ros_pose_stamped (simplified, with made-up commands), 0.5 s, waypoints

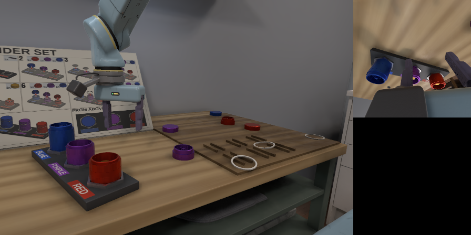R 589 289 79, 1 0 -100, -68 -74 -1, 63. Base. Camera 73 430 206, 83 -51 -21, -52 -85 2
pose: {position: {x: 0.5889, y: 0.2894, z: 0.0789}, orientation: {x: -0.932, y: 0.363, z: -0.003, w: 0.002}}
gripper: {position: 0.0628}
base: {forward: 0.0000, left: 0.0000, turn_left: 0.000}

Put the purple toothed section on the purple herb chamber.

pose: {position: {x: 0.5306, y: 0.2338, z: 0.0689}, orientation: {x: -0.994, y: -0.106, z: -0.003, w: 0.002}}
